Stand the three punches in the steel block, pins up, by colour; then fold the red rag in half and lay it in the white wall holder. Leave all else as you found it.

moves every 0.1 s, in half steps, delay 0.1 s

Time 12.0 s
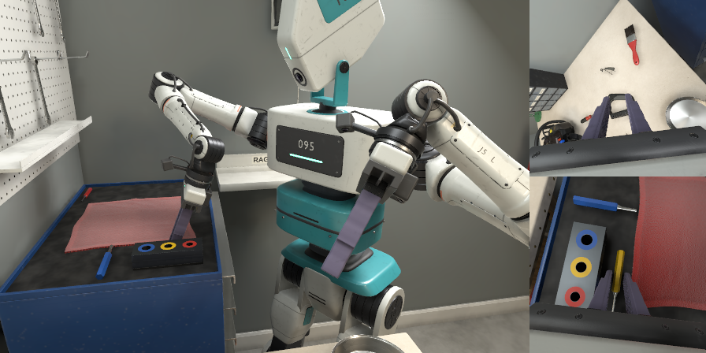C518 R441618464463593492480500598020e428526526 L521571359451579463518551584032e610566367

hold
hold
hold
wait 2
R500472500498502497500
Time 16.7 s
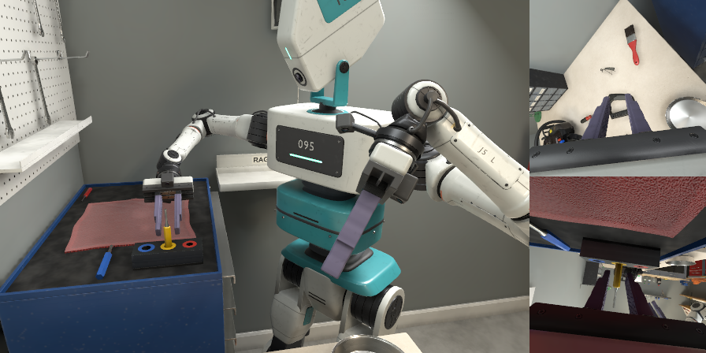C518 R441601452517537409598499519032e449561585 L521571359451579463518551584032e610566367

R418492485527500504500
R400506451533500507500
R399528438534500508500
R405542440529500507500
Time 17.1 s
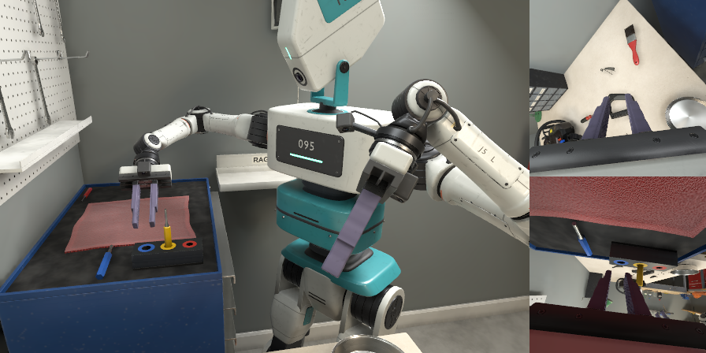C518 R424599451516554418598499519027e440556576 L521571359451579463518551584032e610566367

R425542456522500504500
R448534469515502504500
R475520483508502504500
R492506496
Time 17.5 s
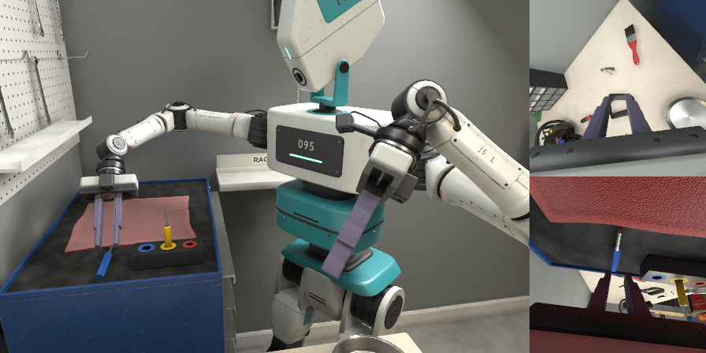C518 R408608440515569429598499519027e428550556 L521571359451579463518551584032e610566367

hold
hold
hold
R499522503
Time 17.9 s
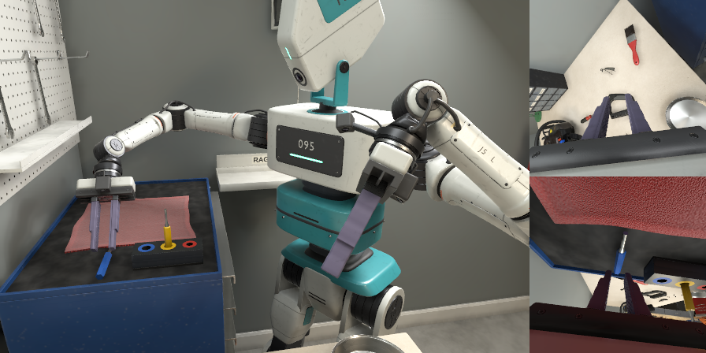C518 R407608440513570429598500519027e428550555 L521571359451579463518551584032e610566367

R499540506
R498542504
R499534503500500500473
R500520500
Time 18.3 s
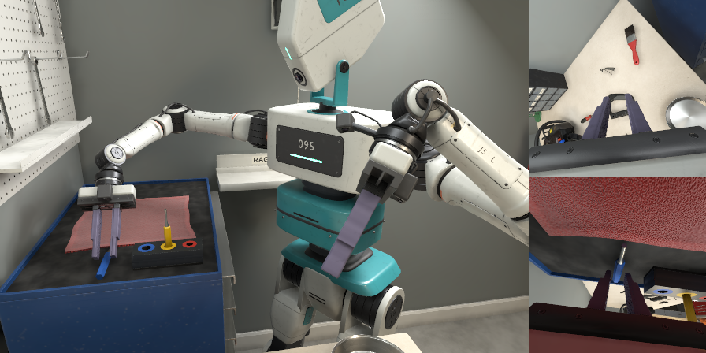C518 R406615441513570429598500519027e428552555 L521571359451579463518551584032e610566367

hold
R501502497
hold
hold
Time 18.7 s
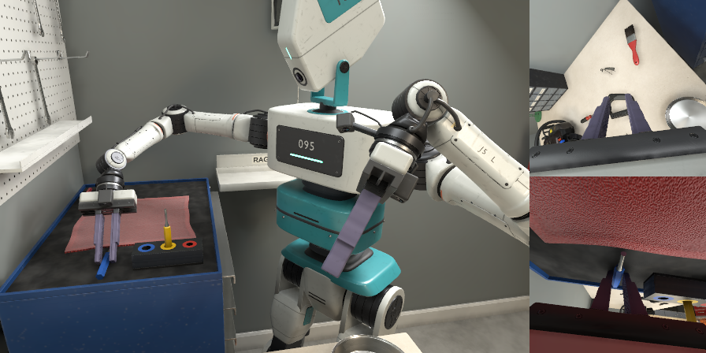C518 R406617441513569429598500519018e427553555 L521571359451579463518551584032e610566367

hold
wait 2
R503472501502498503500
R506440501506492508500
R516420502514480522500
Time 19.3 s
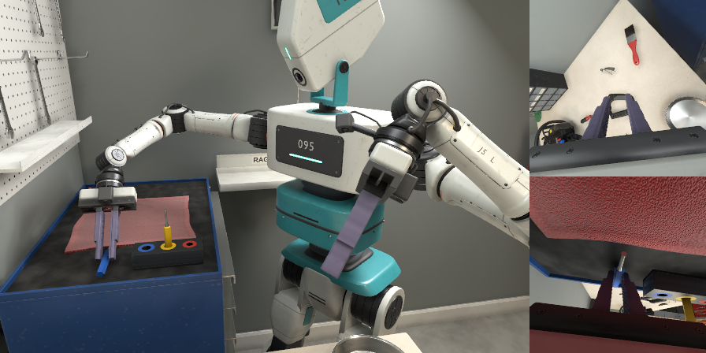C518 R407613441513571430598502520018e428552555 L521571359451579463518551584032e610566367

R528420506524468537500
R532422508531460547500
R532424508533458550500e499432455
R532428508534456552500
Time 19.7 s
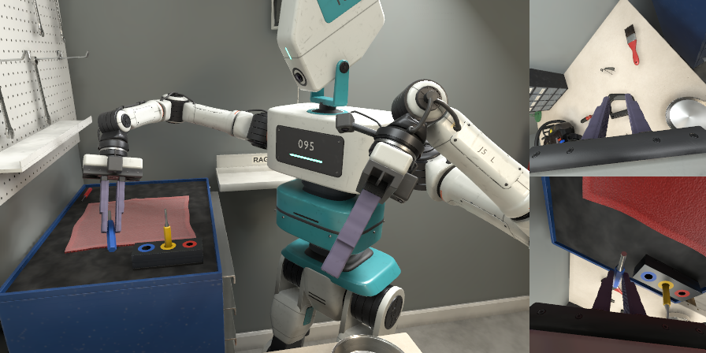C518 R413596442505586449586522546018e427543551 L521571359451579463518551584032e610566367

R532432508534456552500
R530446506535456549500
R528460506535456549500
R528478506534458552500e518444447
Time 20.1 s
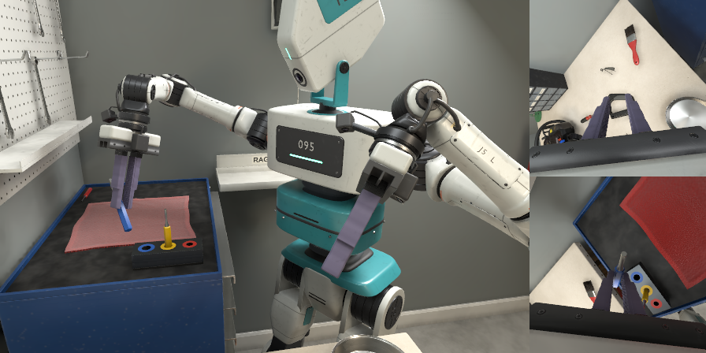C518 R419583444483594472553533578018e428528539 L521571359451579463518551584032e609566367

R528492503533458550500e520448446
R528508503535456549500e520458443
R528520503535456549500e521464438
R527526501532458548500e522470432
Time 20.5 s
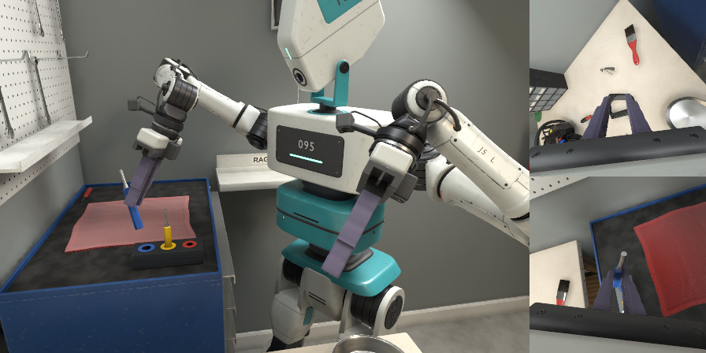C518 R425583445453587486511522597018e433517527 L521571359451579463518551584032e610566367

R526526499530462545500e525474428
R519532499523474531500e518490440
R510534501512486514500e509502463
R503522501503494505500e502504484
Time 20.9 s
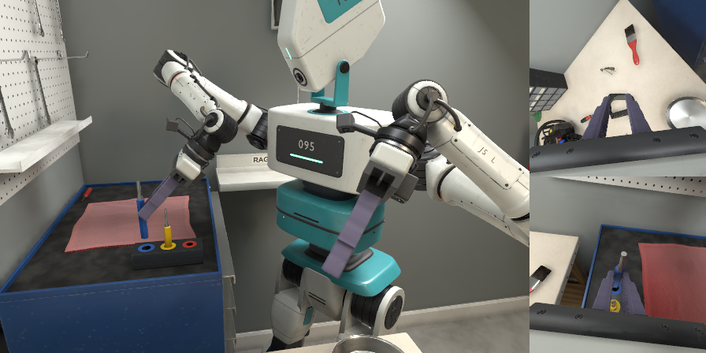C518 R430589445433573488483501599018e437512512 L521571359451579463518551584032e610566367

hold
R502500499
hold
R500500500
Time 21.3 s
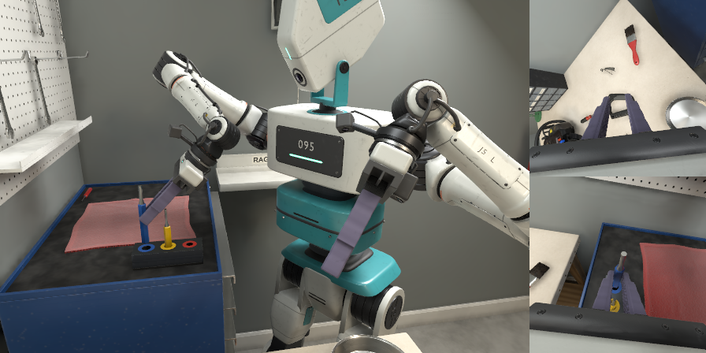C518 R430591445432572487481500598018e437512510 L521571359451579463518551584032e610566367

R500508500
R503516501
R503520501
R500520500
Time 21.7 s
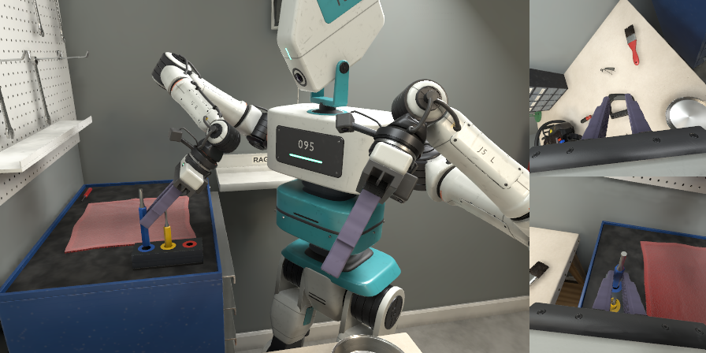C518 R431594445432572487482500598018e437513509 L521571359451579463518551584032e610566367

R500524500
R500532500
R500532500
R500528500502500499514
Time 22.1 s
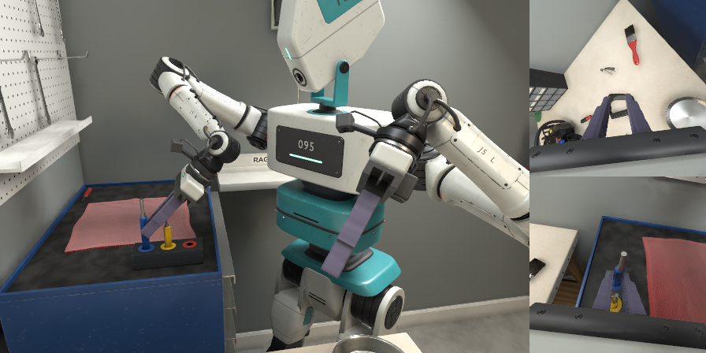C518 R430600445432572487482500598018e436516506 L521571359451579463518551584032e610566367

R500518500
R500506500
hold
hold
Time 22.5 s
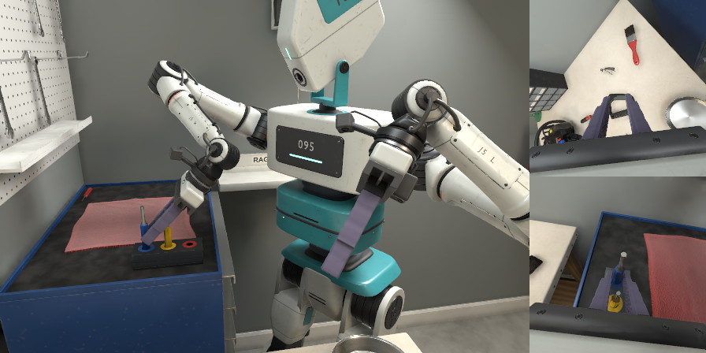C518 R430603444432573487482500598032e435518504 L521571359451579463518551584032e610566367

hold
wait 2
R522478504
R543454510e522466500
R548444518503498498500e524460511
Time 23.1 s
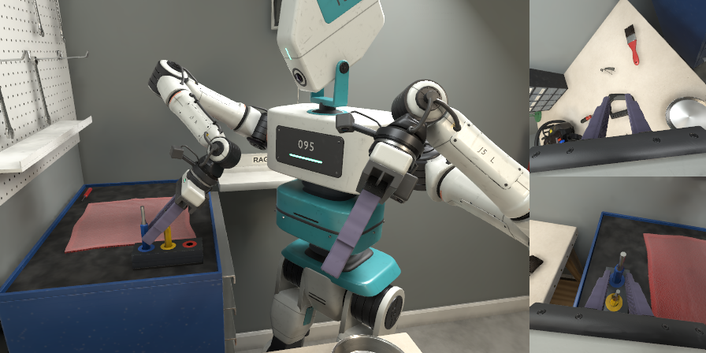C518 R432602445432573487482500598032e436517504 L521571359451579463518551584032e610566367

R540450531511494495500
R502476564527486487500
R464500594541478478500
R444518614550476474500
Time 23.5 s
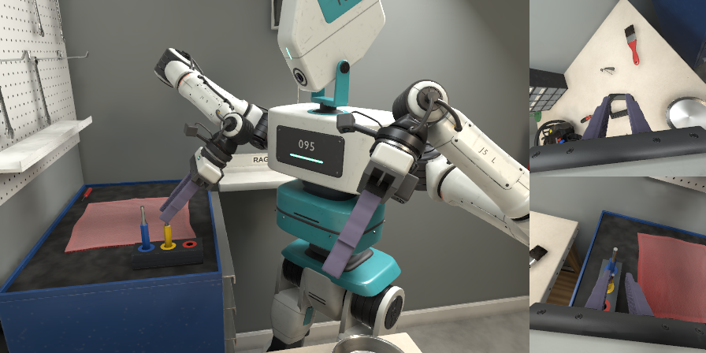C518 R439591452437577491475491596033e438511513 L521571359451579463518551584032e610566367

R432528622553474475500e475548618
R423530619553474475500e485550604
R433522616553474475494e492546585
R438516616553472475500e497542567
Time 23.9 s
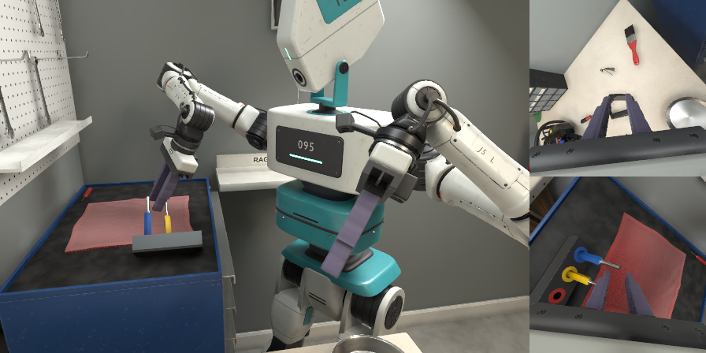C518 R426596478454588510452466581032e432521540 L520571359451579463518551584032e610566367

R433516616551472476500e501538552
R432516617552472477500
R433514616554472476500
R430512616553472475500
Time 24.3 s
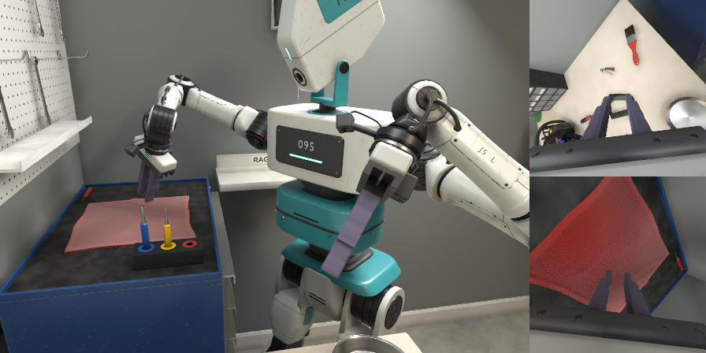C518 R412599503467587536428452551026e432530554 L521571359451579463518551584032e610566367

R427510614551472476500
R418510607552472477500
R409512599551474478500e492526498
R402510587548474478500e487536492
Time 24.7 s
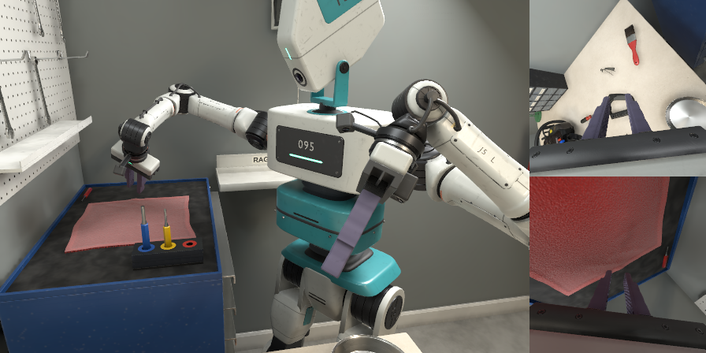C518 R396602528473575561411456515026e432537558 L521571359451579463518551584032e610566367

R394510580546474479500e486536486
R387510568543476481500e482526469
R381510555539478483500e478528457
R379510542534478487500e476530446
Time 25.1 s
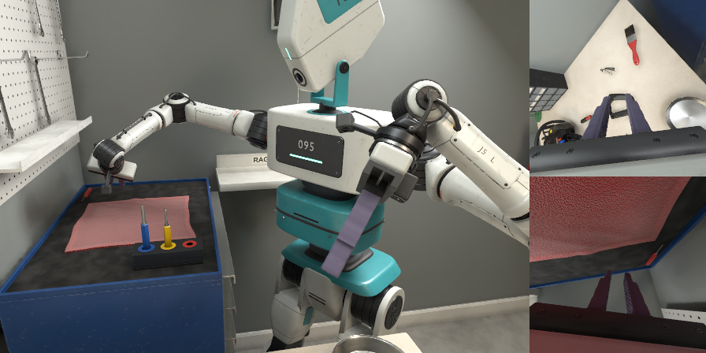C518 R373605545473556578405473486026e428544554 L521571359451579463518551584032e610566367

R384512531530480487500e478536442
R407508519522484490500e482532444
R433506508514490496500e487530456
R462502501507492500500
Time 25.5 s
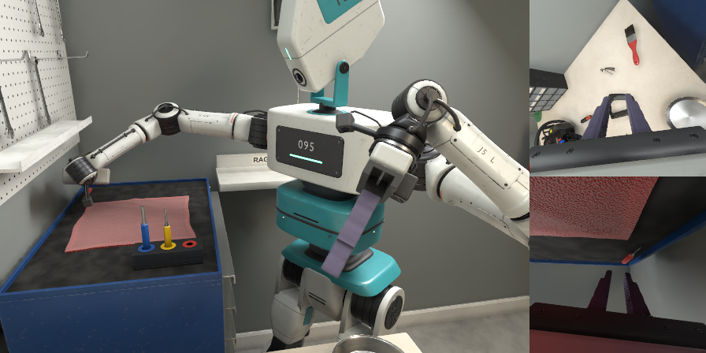C518 R350607553468542585405489470026e424551542 L521571359451579463518551584032e609566367

hold
hold
hold
hold
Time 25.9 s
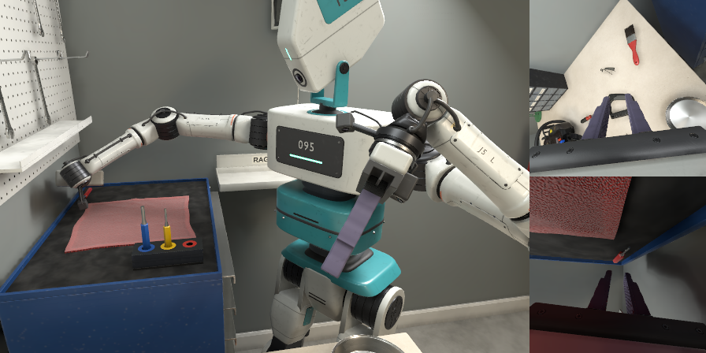C518 R345607553466539586406490467026e423553539 L521571359451579463518551584032e609566367

hold
R499520498500502500500
R499540498
R499544498500502500500
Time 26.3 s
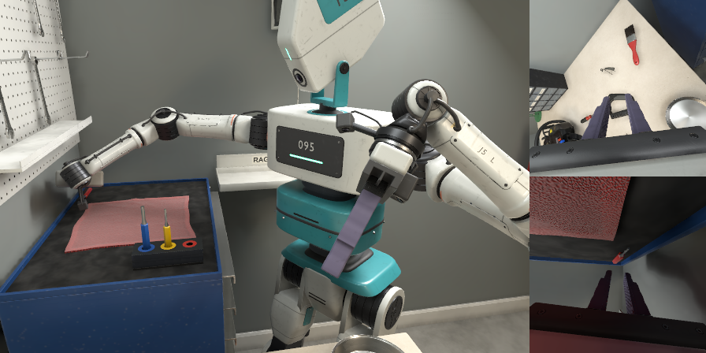C518 R345609553466539586406490468026e423554538 L521571359451579463518551584032e609566367

R499536498500502500474
R499520498
R500506500
hold
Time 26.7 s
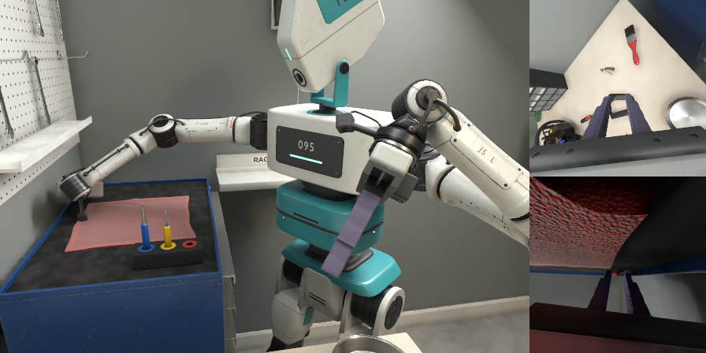C518 R345616553467539586406490469026e422558534 L521571359451579463518551584032e609566367

hold
hold
hold
hold
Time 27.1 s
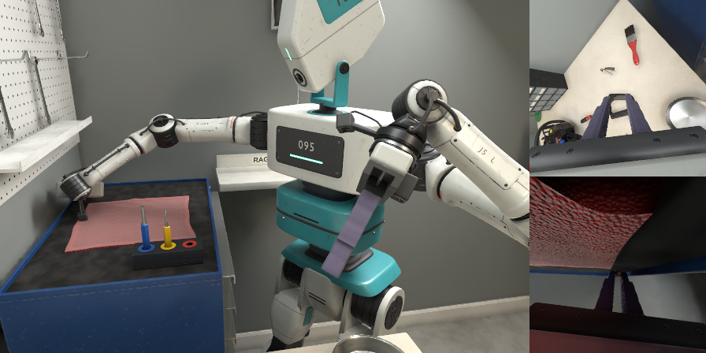C518 R345617553467539586406490469013e422558535 L521571359451579463518551584032e609566367

R501496502
R507472500
R522448497497500499500
R562450495489502498500
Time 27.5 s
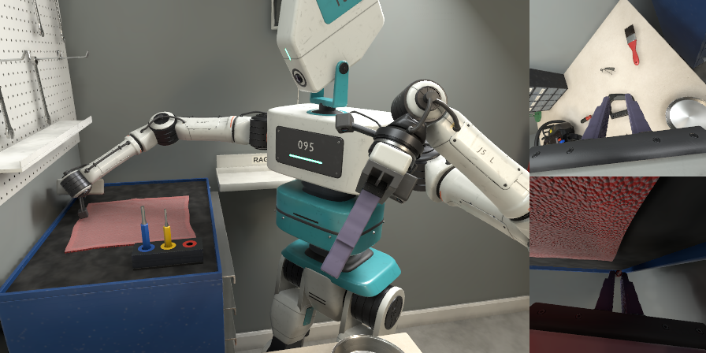C518 R346613553467539586406490468013e422557536 L521571359451579463518551584032e609566367

R595464492484504498500
R606478490483506497500
R603486485483506497500e524490561
R597490479482506495500e522474543
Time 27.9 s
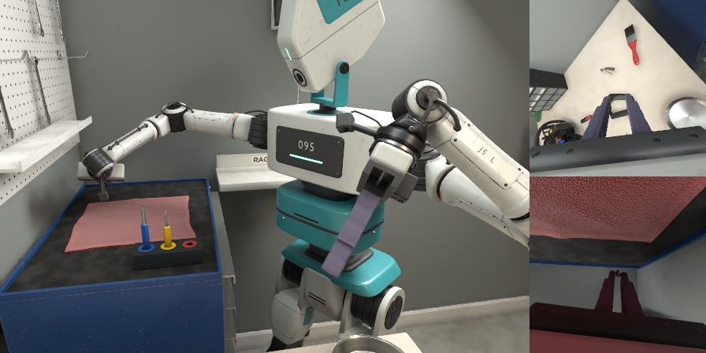C518 R366605550469550581405488471013e427551554 L521571359451579463518551584032e609566367

R592490468479506494500e518460527
R590490459477506494500e517454518
R592490444471508493500e514456510
R596490420463510491500e508468502
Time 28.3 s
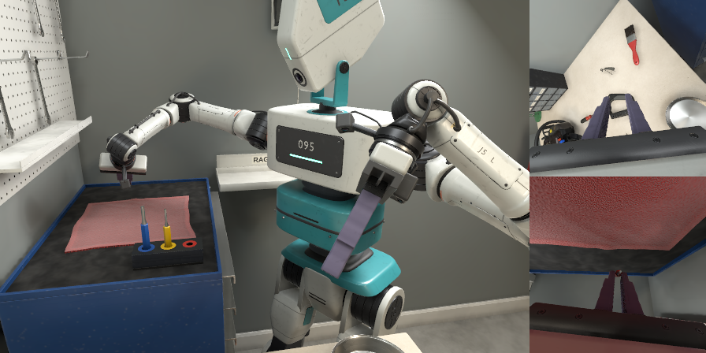C518 R387603542472564571404486476013e432544562 L521571359451579463518551584032e610566367

R592488400458508492500e503480498
R587486389456508491500e499478488
R585486386455510489500e499476484
R583486383455508489500e498478482
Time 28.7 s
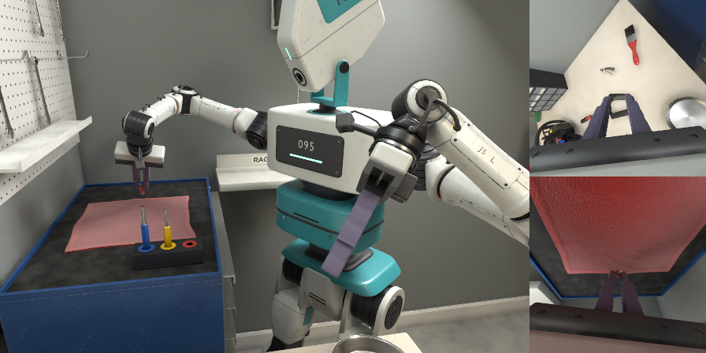C518 R406600520480585548402485486013e433538562 L521571359451579463518551584032e609566367

R583486383456508491500e498480482
R585484381455508489500e499480484
R583482380453508490500e499480484
R583480380453508490500e499482484
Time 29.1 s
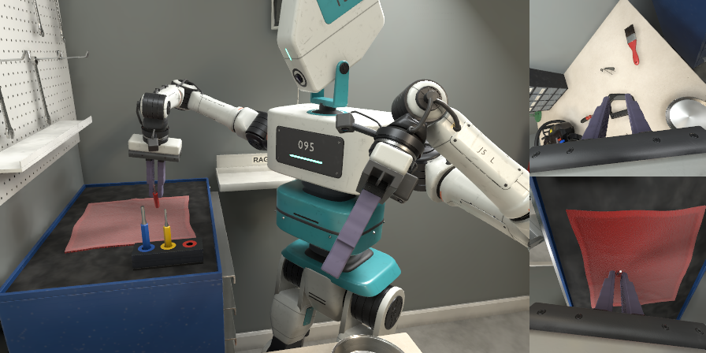C518 R425597494488598518401488496013e433533558 L521571359451579463518551584032e609566367

R583480380453508490500e499482484
R582480378453508490500e498482479
R582478381455508489500e496482476
R581476384455506489500e496484472
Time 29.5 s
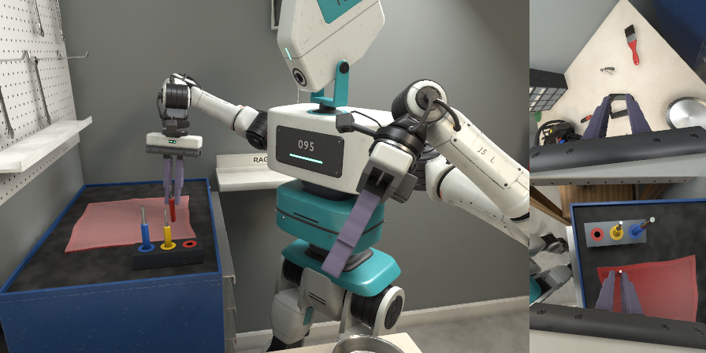C518 R443592469493599485400494505013e432528553 L521571359451579463518551584032e609566367

R567488405463506491500e495488474
R542510441476504492500e495500482
R521516470487502494500
R507510488
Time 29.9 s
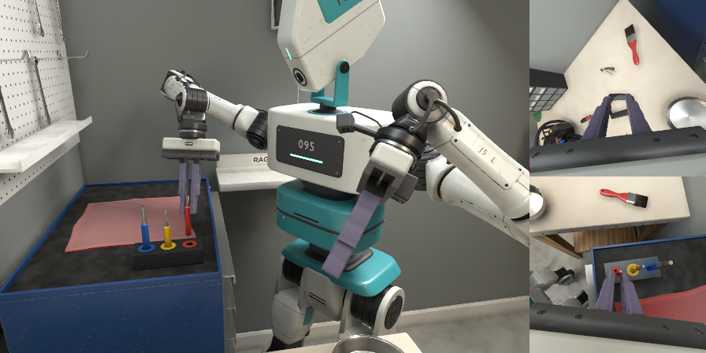C518 R455592452497593463400500509013e431526548 L521571359451579463518551584032e610566367

hold
hold
hold
R499508498
R496516498
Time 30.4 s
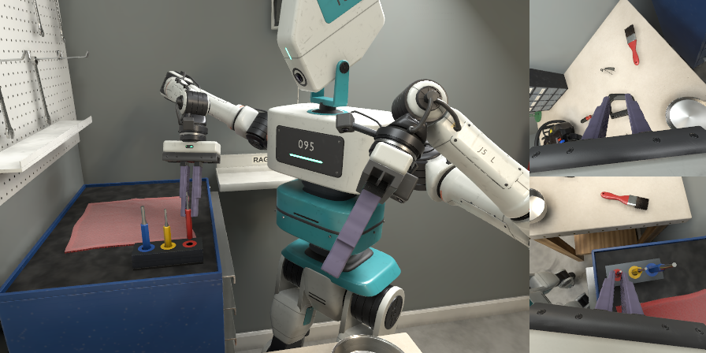C518 R455592451497592462400501509013e431526547 L521571359451579463518551584032e610566367

R497520499499498503500
R500520500
R500526500500500500500
R500532500
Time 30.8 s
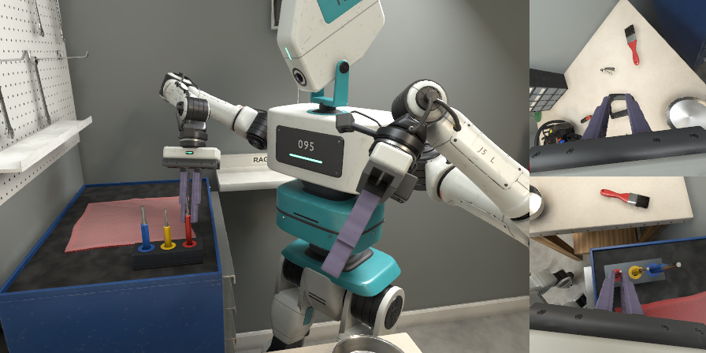C518 R455596451497592461400500508013e430527547 L521571359451579463518551584032e610566367

R500532500
R500528500500500500520
R500518500
hold
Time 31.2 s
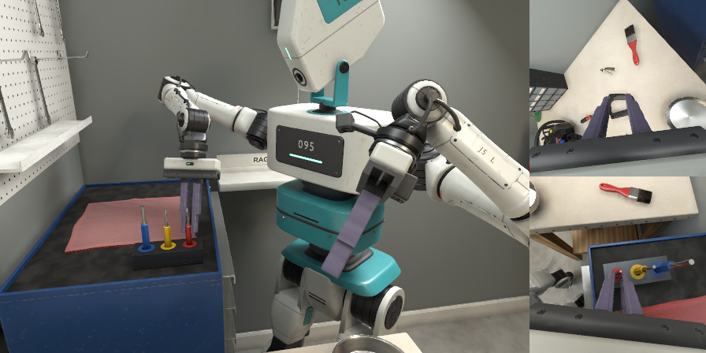C518 R455603451497592462400500509013e429530545 L521571359451579463518551584032e610566367

hold
hold
R500500500
hold
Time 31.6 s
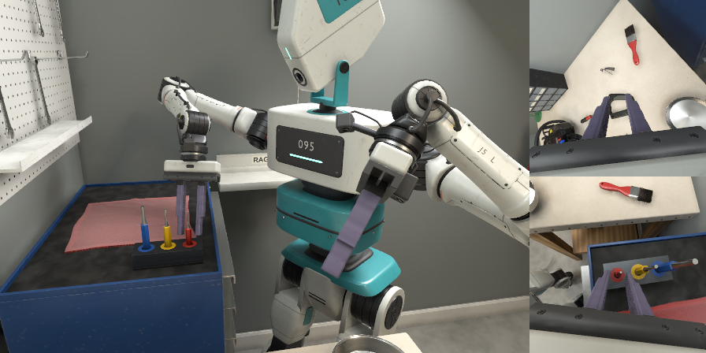C518 R455604451497592462400500508033e429530545 L521571359451579463518551584032e610566367

hold
hold
hold
hold
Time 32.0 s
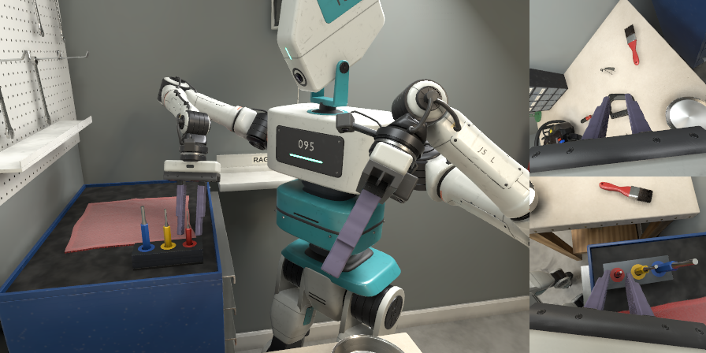C518 R455604451497592462400500508033e429530545 L521571359451579463518551584032e610566367

hold
hold
hold
hold
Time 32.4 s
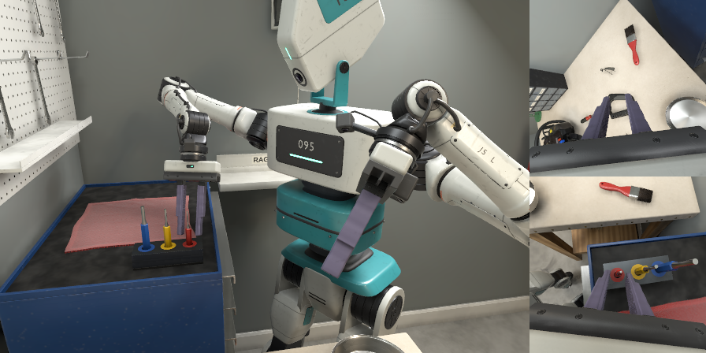C518 R455604451497592462400500508033e429530545 L521571359451579463518551584032e610566367

hold
R501472512e509490518 L478486510503504491500e456482484
R502444525e516488535 L455470523505510482500e412456472
R501430531e518492541 L437462542508514476500e387434474
R499426532500498500500 L426464559508516473500e380418489
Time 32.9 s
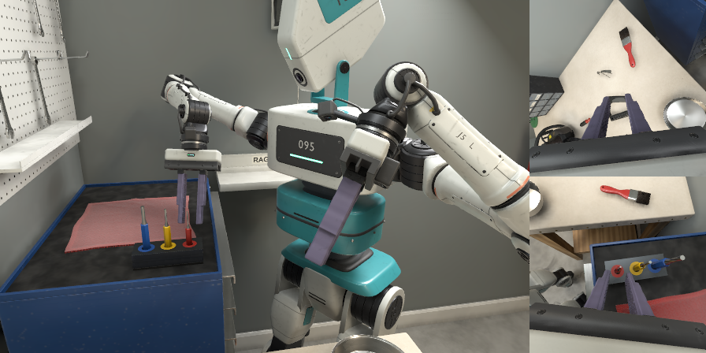C518 R455596454497592462400500508033e431529549 L514567363456584468527546585032e600561364

R487428528505486504500 L424476574508516473500e394406503
R474436519509472511500 L430492587508514476500e413406517
R458454509515454516500 L438508594506512479500e430414525
R444472499520442523500 L445522599504510485500e442420532
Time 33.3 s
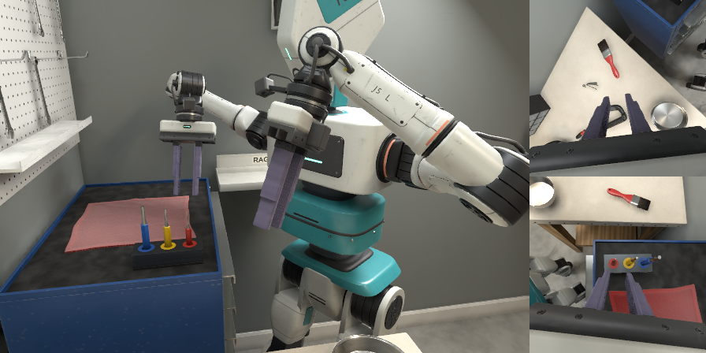C518 R451581459497594465400494493033e434527555 L498563380472593477545533583032e576541364

R436488494521438524500 L449530601506508487500e445426537
R435496493519436526500 L450534603507508488500e433448540
R432506492518436524500 L452534601505508489500e420476539
R432516492517440522500 L454530593505508489500e418492540
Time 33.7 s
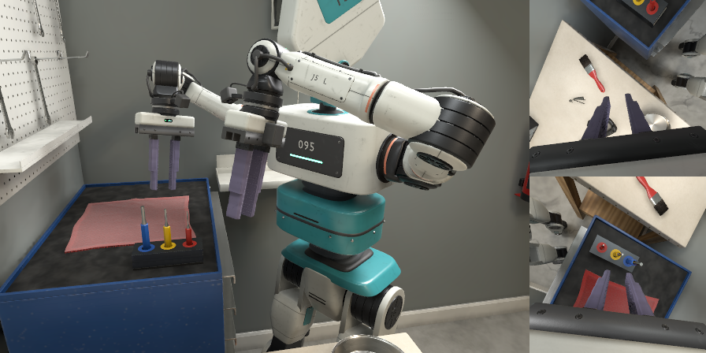C518 R437578458494597478418483446033e432524548 L487570403482597481553525581032e561525373

R443518494513454520500 L465524574504506492500
R462514497510468515500 L478516550504504495500
R482508498506482508500 L491508525
hold
